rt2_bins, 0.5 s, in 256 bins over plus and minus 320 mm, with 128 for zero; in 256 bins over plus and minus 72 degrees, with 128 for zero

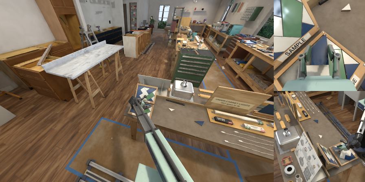R 731 303 860, 52 -53 -67, -71 -70 0, 52. Base. Camera 35 196 1685, 71 23 -66, 31 -95 0

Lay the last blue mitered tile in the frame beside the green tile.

0 128 128 123 128 128 127 143 128 128 128
